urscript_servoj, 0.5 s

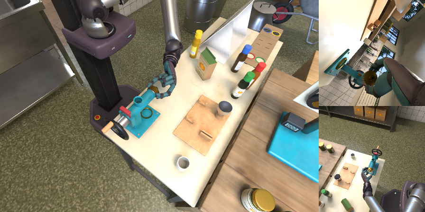R joints -63 72 -55 115 -54 40 61, 457 -123 126, -29 -95 -8, 96 -28 -3, 42, tips 13 18 124, 24 75 125, 5 75 125, -10 41 57, -22 41 51. Torso joints 708. Base. Camera 677 -454 649, -26 46 -85, 83 55 4
servoj([-1.0950, 1.2604, -0.9610, 1.9985, -0.9361, 0.7037, 1.0666])
rq_move(144)
set_thumb([0.013, 0.018, 0.124])
set_index([0.024, 0.075, 0.125])
set_middle([0.005, 0.075, 0.125])
set_ring([-0.010, 0.041, 0.057])
set_little([-0.022, 0.041, 0.051])
set_torso([0.708])
set_base([0.000, 0.000, 0.0000])

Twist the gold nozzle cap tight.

servoj([-1.2187, 1.7545, -1.1005, 1.8538, -0.4832, 0.9944, 2.0381])
rq_move(184)
set_thumb([0.018, 0.042, 0.119])
set_index([0.022, 0.065, 0.123])
set_middle([0.006, 0.065, 0.123])
set_ring([-0.010, 0.043, 0.056])
set_little([-0.021, 0.042, 0.051])
set_base([0.000, 0.000, 0.0001])
